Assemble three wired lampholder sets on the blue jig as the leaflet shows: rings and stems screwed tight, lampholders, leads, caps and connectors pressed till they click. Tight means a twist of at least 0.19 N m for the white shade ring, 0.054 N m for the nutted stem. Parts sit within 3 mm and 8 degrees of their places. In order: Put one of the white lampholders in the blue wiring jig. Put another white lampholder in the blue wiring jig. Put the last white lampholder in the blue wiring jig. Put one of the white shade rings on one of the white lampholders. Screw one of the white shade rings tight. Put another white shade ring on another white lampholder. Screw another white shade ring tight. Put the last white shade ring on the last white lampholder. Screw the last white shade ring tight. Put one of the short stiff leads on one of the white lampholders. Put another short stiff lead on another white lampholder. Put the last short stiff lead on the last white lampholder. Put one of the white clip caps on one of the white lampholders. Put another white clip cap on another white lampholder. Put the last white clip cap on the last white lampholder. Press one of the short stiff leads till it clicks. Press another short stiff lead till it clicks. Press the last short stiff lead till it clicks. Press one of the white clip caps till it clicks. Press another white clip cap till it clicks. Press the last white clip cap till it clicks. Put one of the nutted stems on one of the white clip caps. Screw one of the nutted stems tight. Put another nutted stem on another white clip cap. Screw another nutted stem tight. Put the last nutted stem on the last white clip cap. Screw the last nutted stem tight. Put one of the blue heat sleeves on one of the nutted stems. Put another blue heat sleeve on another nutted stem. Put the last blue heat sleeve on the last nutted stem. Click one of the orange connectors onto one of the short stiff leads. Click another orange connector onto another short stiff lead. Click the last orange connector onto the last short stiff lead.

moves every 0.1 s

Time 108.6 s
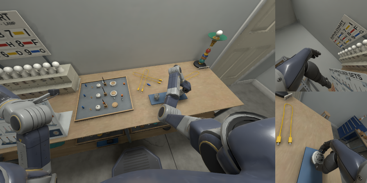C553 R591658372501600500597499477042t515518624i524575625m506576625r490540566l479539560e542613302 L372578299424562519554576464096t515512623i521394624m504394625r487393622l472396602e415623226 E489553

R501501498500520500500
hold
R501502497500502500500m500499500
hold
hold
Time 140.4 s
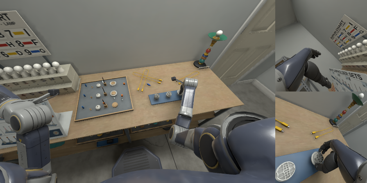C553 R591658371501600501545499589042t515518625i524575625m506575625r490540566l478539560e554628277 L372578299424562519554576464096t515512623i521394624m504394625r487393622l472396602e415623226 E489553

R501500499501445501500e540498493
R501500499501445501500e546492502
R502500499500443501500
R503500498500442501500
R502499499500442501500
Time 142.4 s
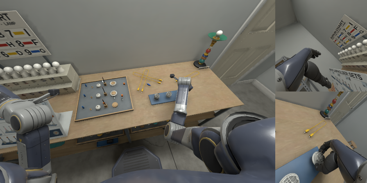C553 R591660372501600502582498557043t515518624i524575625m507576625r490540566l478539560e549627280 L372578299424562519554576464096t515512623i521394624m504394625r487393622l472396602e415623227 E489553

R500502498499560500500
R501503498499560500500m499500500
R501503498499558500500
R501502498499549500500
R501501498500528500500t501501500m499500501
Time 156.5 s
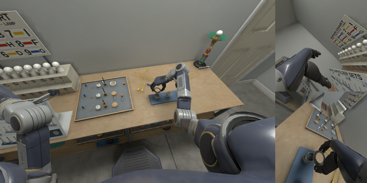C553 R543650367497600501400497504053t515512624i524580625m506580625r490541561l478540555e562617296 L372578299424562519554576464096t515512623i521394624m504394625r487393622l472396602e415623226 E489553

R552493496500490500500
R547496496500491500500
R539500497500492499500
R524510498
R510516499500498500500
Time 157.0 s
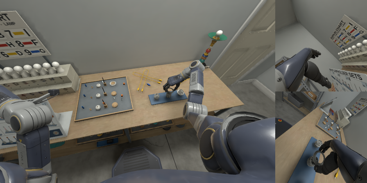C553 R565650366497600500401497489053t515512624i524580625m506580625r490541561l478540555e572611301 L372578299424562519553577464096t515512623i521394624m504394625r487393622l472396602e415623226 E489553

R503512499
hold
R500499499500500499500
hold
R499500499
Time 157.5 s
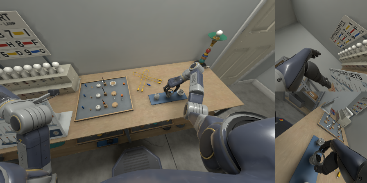C553 R566654366497600500401497488053t515512624i524580625m506580625r490541561l478540555e572610301 L372578299424562519554576464096t515512623i521394624m504394625r487393622l472396602e415623226 E489553

R498501499501500497500
R497503499501500494500
R497503499502500493500
R497504498502500493500
R498503498501500494500
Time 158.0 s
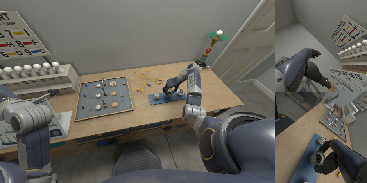C553 R565655366507600503401507488053t515512624i524580625m506580625r490541561l478540555e571613299 L372578299424562519554576464096t515512623i521394624m504394625r487393622l472396602e415623226 E489553

R498503499501500495500
R499504499
R500504499
R500503499
R500502499
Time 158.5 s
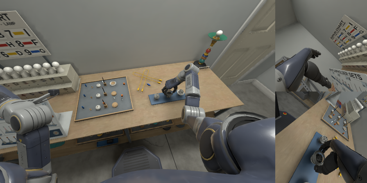C553 R565657366511599503401512488053t515512624i524580625m506580625r490541561l478540555e570614298 L372578299424562519554576464096t515512623i521394624m504394625r487393622l472396602e415623226 E489553

R502501499
R503500499
R503500500500500504500
R503500500499500508500
R502500499499500509500
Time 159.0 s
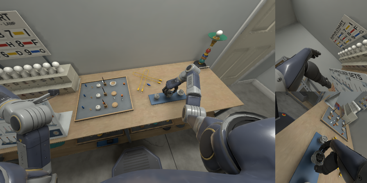C553 R566658366505600503401506488053t515512624i524580625m506581625r490541561l478540555e571613299 L372578299424562519554576464096t515512623i521394624m504394625r487393622l472396602e415623226 E489553

R501501499499500508500
R500501499500500505500
hold
R499500498
hold
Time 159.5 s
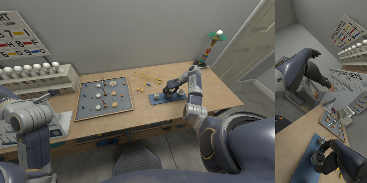C553 R565659366498600502401498488053t515512624i524580625m506581625r490541561l478540555e572612300 L372578299424562519554576464096t515512623i521394624m504394625r487393622l472396602e415623226 E489553

R500500499
Rt502504500i499497500m500498499
Rt501503500i499498500m500499499
Rt500501500i500499500m500499500
Rt499499500i501501500m500501501
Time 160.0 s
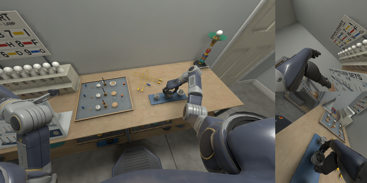C553 R565659366498600502401498488054t515511625i524580625m506580625r490541561l478540555e572612300 L372578299424562519554576464096t515512623i521394624m504394625r487393622l472396602e415623226 E489553

Rt499498500i501502500m500503501
Rt500497500i500504500m500504500
Ri500503500
Rt500499500i500503500r500500501l500500501
Ri500501500m500501500r500499503l500500502
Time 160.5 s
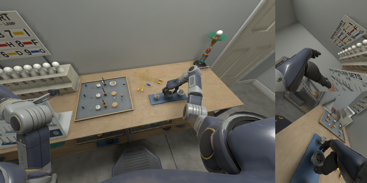C553 R565659366498600502401498488061t515508625i524584625m506585625r490541561l478540556e572612300 L372578299424562519554576464096t515512623i521394624m504394625r487393622l472396602e415623226 E489553

hold
R500498499i499500500r500499503l500500502
R500497499r500500502
R500494499499500500500r500500502
R501491499498500499500l500500501
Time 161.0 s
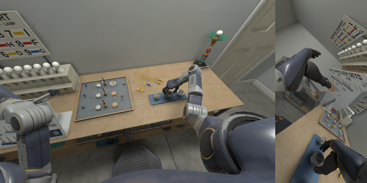C553 R566657366498600501401498488061t515508625i523585625m506585626r490540565l478540558e572612300 L372578299424562519554576464096t515512623i521394624m504394625r487393622l472396602e415623226 E489553

R501491499498500499500r500500501
R500492499l501499501
hold
hold
R500499499
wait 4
R499499499
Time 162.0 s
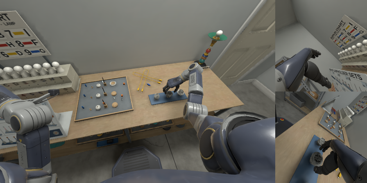C553 R566655366499600500401499488061t515508625i523585625m506585626r490540566l479539559e572611301 L372578299424562519554576464096t515512623i521394624m504394625r487393622l472396602e415623226 E489553

hold
hold
hold
R500501499t500508500i500495500m500495500
R500503499t500510500
Rt500504500i500495500m500495500
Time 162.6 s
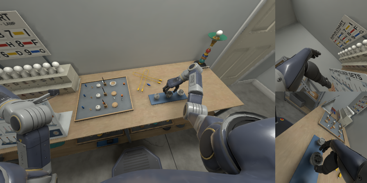C553 R565655366499600500401499488052t515514625i523581625m506581626r490540566l479539559e572611301 L372578299424562519554576464096t515512623i521394624m504394625r487393622l472396602e415623226 E489553

Rt500503500i500495500m500495500
Rt500502500i500499500m500498500
R500500499t501515497i500494499m500493498r500500498l500500499
R500504499500501500500t500503500i500498500m500498500r499500500l500500501
R500507499500505500500t501512498i500492499m500492498r500500498l500500499
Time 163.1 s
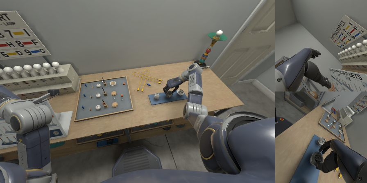C553 R565656366499600500401499488035t515524623i523575625m506574624r490540565l479539559e572611301 L372578299424562519554576464096t515512623i521394624m504394625r487393622l472396602e415623226 E489553

R500506499500525500500t500494501i500501501m500501501r500500501l500500501
R500505498500547500500t500492501
R499505497500558501500t501490501
R500505497500560501500t502490502i500501500
R501505497499560501500t503491502
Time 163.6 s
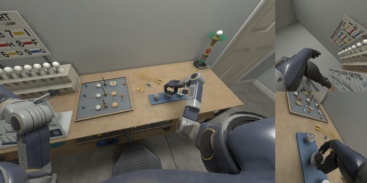C553 R565657366500600501423499564038t513522623i523575626m506575625r490540566l478539560e563625283 L372578299424562519554576464096t515512623i521394624m504394625r487393622l472396602e415623226 E489553

R500504497500560501500t503491502
R500502498501558500500t502496500
R501501498500554500500t501501500e477507474
R501501499500553500500t500505499i500499499e475503487
R501502499500553500500t500511499i500496499m500496499r500500499l501500499e474500498
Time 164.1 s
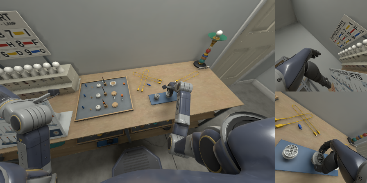C553 R565658366500600501517499599047t516515625i524575625m506577626r490540566l478539560e550630267 L372578299424562519554576464096t515512623i521394624m504394625r487393622l472396602e415623227 E489553

R502502498500553499500t500516497i500493499m500492498r500500497l501500497e475497508
R501502498499554499500t500516497i499493499m500491498
R501502498499555500500t500509498i499495499m499493498r500500497l501500497
R501502498499558500500t500504500i499496500m499494499r500500497l501500498
R501500497499553500500t500502500i500497500m499495499l500500498
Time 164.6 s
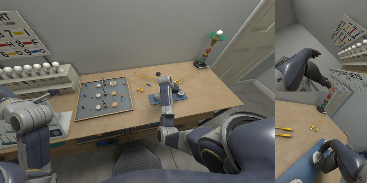C553 R565658366500600501593499538040t516521624i524574625m507578626r490540562l479539556e537626279 L372578299424562519554576464096t515512623i521394624m504394625r487393622l472396602e415623226 E489553

R500496497499531499500t499500500i500498500m500496499r500500497l500500498
R500493497499503499500t499499500r500501498l500501499
R500494497500472500500t499500500i499498500m500496499r500502499
R501497498500450501500t499497500i500502500m500500501r500501505l500499505
R501499498500443500500i500503500r500499507
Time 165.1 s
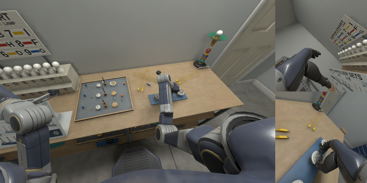C553 R565656365501600500587499550038t515521624i523573625m506574625r490541561l479540555e539627276 L372578299424562519554576464096t515512623i521394624m504394625r487393622l472396602e415623226 E489553

R501499499501458500500m500501500
R501500500501481500500r500500502
hold
hold
hold
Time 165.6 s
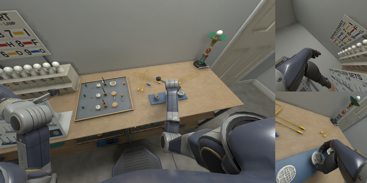C553 R565656366501600501562499578042t515518624i524575625m506575625r490540566l479539559e543629269 L372578299424562519554576464096t515512623i521394624m504394625r487393622l472396602e415623226 E489553

R501499499500496500500
R502499499501493500500
R502499499501493500500
R502500499500490500500
R502500499500475500500e513502494
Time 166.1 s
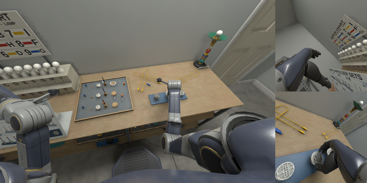C553 R566656366501600501552498586042t515518624i524575625m506575625r490540566l479539559e544630268 L372578299424562519554576464096t515512623i521394624m504394625r487393622l472396602e415623226 E489553

R501500499500458500500e522502494
R501500498500450501500e525501501
R501500499500448501500e526498511
R501499500501446501500
R501499500501443501500
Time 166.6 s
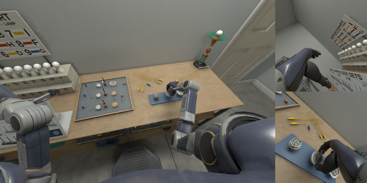C553 R566656366500600501466499594042t515518624i524575625m506575625r490540566l479539559e556629272 L372578299424562519554577464096t515512623i521394624m504394625r487393622l472396602e415623227 E489553

R500499499500441501500
R500499499500440500500
R501499500500440500500
R501498500500440501500
R501498499500452501500
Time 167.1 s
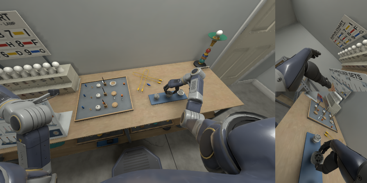C553 R566656366499600500401499510042t515518624i524575625m506575625r490540566l479539559e570615296 L372578299424562519553577464096t515512623i521394624m504394625r487393622l472396602e415623226 E489553

R501498498500476501500
hold
hold
hold
R500504499
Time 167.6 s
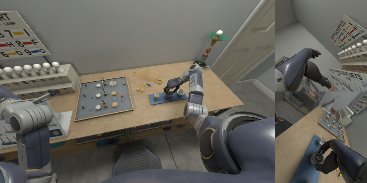C553 R566656365498600500401498489042t515518624i524575625m506575625r490540566l479539559e572611301 L372578299424562519554577464096t515512623i521394624m504394625r487393622l472396602e415623226 E489553

R500508499500504499500
R499506499500524499500
R500502499500547500500
R501502499500558500500
R501502499500561500500m499500501
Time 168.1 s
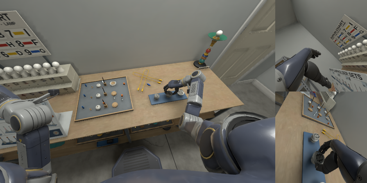C553 R566658366498600501410498544042t514518624i524575625m507575624r490540566l479539559e566622288 L372578299424562519554576464096t515512623i521394624m504394625r487393622l472396602e415623226 E489553

R500502499500561500500
R501502499500560500500
R501502499500557500500t501500501
R501502499500554500500m500501502e477507475
R501502499499553499500e475503486
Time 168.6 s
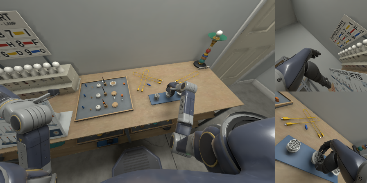C553 R566658366499600502496498600042t515518625i524575625m506575625r490540566l479539559e553630267 L372578299424562519554576464096t515512623i521394624m504394625r487393622l472396602e415623227 E489553

R502502498499553499500e476500497
R502503498500553500500
R502503499500554500500
R502503499499556500500m500501500e479490531
R502503499499559500500t500500499
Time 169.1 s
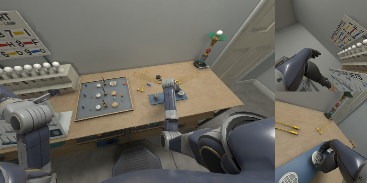C553 R566658366501600502582498557042t515518625i524575625m506574626r490540566l479539559e542628274 L372578299424562519554576464096t515512623i521394624m504394625r487393622l472396602e415623227 E489553

R501501498499553500500
R501497498499531500500t499501499
R502494498499503500500
R502494498500472500500
R501497498500450500500
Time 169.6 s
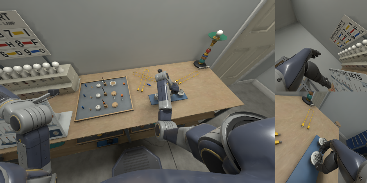C553 R566656365501600500595499530042t515519624i524575625m506576626r490540566l479539559e538625280 L372578299424562519554576464096t515512623i521394624m504394625r487393622l472396602e415623226 E489553

R501499498500443500500m500499499
R501499499501443500500
R501499500501445500500e524506479
R501499500501447501500e526503491
R501499500501447501500e526500502
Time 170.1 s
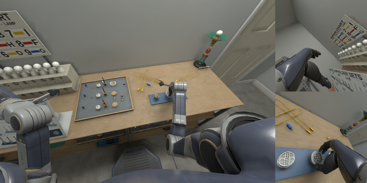C553 R566656365501600501522499598042t515519624i524575625m506575625r490540566l479539559e550630267 L372578299424562519554576464096t515512623i521394624m504394625r487393622l472396602e415623226 E489553

R500499500501446501500e527497512
R501499499500445501500
R502499499500442501500
R501499500501440501500
R501499500501440501500
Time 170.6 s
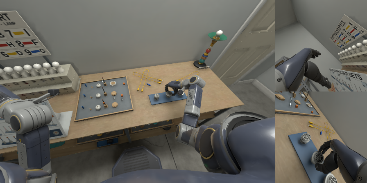C553 R566657365500600501426499567042t515519624i524575625m506575625r490540566l479539559e564625281 L372578299424562519554576464096t515512623i521394624m504394625r487393622l472396602e415623226 E489553

R501498500500440501500
R501498500499441501500
R502500499500456501500
R501504499500480501500
R500506498500511500500
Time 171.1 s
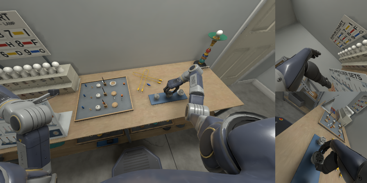C553 R566658365498600499401498488042t515519624i524575625m506575625r490540566l479539559e574611300 L372578299424562519553576464096t515512623i521394624m504394625r487393622l472396602e415623226 E489553

R500503498500540499500
R500502498500556499500m500501501
R501502499500560500500t501500501
R501502499500561500500
R501502499500561500500m499500501
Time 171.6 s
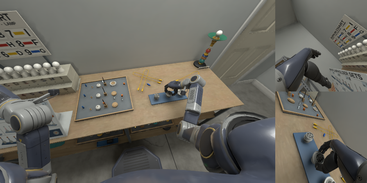C553 R566658366499600501431498573042t515519624i524575625m507576625r490540566l479539559e563626279 L372578299424562519554576464096t515512623i521394624m504394625r487393622l472396602e415623227 E489553

R501502499500559500500t501499500
R501502499500556500500m499500501e476508471
R502502499500554500500e475504482
R502502499500553500500m500500501e476502493
R503502499500553500500e475499504
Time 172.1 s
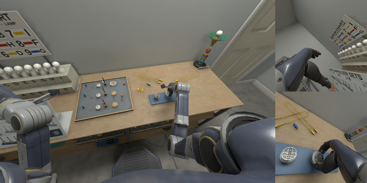C553 R566658366500600502527498596042t516518624i524575625m506575625r490540566l479539559e550630266 L372578299424562519554576464096t515512623i521394624m504394625r487393622l472396602e415623227 E489553

R503502499500555500500e473495516
R502503498499558500500
R502503498499560500500
R502503498499558499500t499500500
R502502498499538499500m499501502
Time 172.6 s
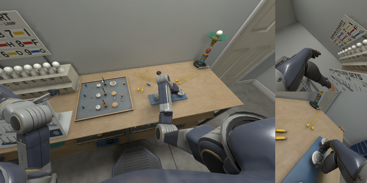C553 R566658366502600501597498525042t516518624i524575625m507574625r490540566l479539559e536624281 L372578299424562519554576464096t515512623i521394624m504394625r487393622l472396602e415623227 E489553

R502501498500515500500m499502502
hold
R502502497
hold
hold
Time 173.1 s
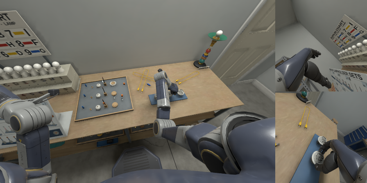C553 R566658366502600501599498513042t515518624i524575625m506574626r490540566l479539559e535623284 L372578299424562519554576464096t515512623i521394624m504394625r487393622l472396602e415623226 E489553

R502498498m500503500
R502494498500497500500
R502494499500476500500
R501497499500453501500m500499499
R501498498500444501500
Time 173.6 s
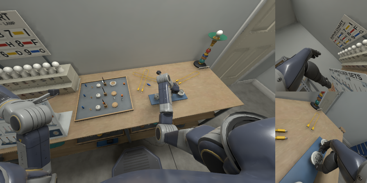C553 R566657365501600500589499546043t515518624i524575625m506577626r490540566l479539559e539627276 L372578299424562519554576464096t515512623i521394624m504394625r487393622l472396602e415623226 E489553

R501498499501443500500
R501499500501445500500e524507477
R501499500501447501500e527504488
R501500499501448501500e526501498
R501500499501448501500e524498509
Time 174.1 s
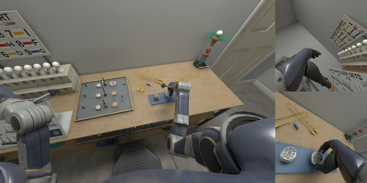C553 R565657365501600501506499600043t515518624i524575625m506576625r490540566l479539559e552630267 L372578299424562519554576464096t515512623i521394624m504394625r487393622l472396602e415623226 E489553

R501499499501447501500
R502499499501444501500
R502499500500442501500
R501499500500441501500
R501498500500440501500
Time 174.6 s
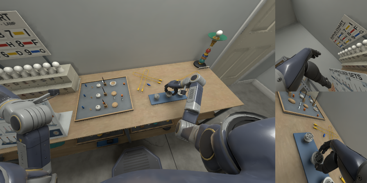C553 R565657365499600501416499555043t515518624i524575625m506576625r490540566l479539559e564623285 L372578299424562519553576464096t515512623i521394624m504394625r487393622l472396602e415623226 E489553

R501498500500440501500
R502499499500450501500
R501503498500473500500
R500506498500501500500
R499504499500531500500
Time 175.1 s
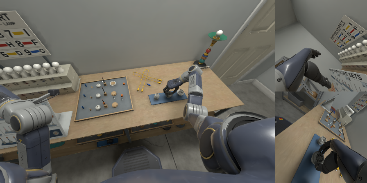C553 R566658365498600500400498493043t515518624i524575625m506576625r490540566l479539559e572612299 L372578299424562519553576464096t515512623i521394624m504394625r487393622l472396602e415623226 E489553

R500502499500552500500
R501502498500560500500m500500501
R501502498500561500500t501501500
R501502499499561500500
R501502499499559500500m500499501
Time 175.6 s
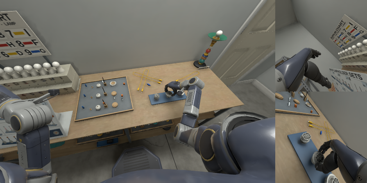C553 R566658366499600501444498583043t515518624i524575625m506576625r490540566l479539559e559628276 L372578299424562519554576464096t515512623i521394624m504394625r487393622l472396602e415623227 E489553

R501502499500555500500
R502502498500551500500
R502502498500549500500
R501503498500549500500m500498500
R501503499500550500500
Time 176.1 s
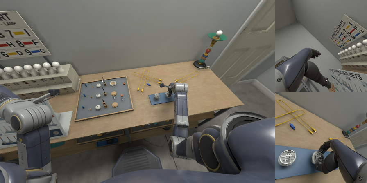C553 R566658366500600502535498594042t515518624i524575625m507576626r490540566l479539559e552631265 L372578299424562519554576464096t515512623i521394624m504394625r487393622l472396602e415623227 E489553

R501503499499552500500
R501502499499555500500
R502502499499558500500
R502501498499554500500m499498501
R501497498500533500500
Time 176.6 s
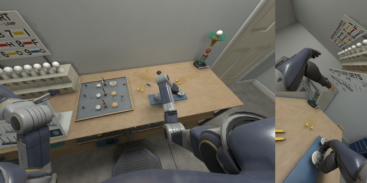C553 R566658366502600501597498522042t515518624i524575625m507575625r490540566l479539559e547625283 L372578299424562519554576464096t515512623i521394624m504394625r487393622l472396602e415623226 E489553

R501494498500507500500
R501494498500476500500m500501500
R501497498500452500500
R501498498500444500500m500501499
R500498499501445500500m500501499
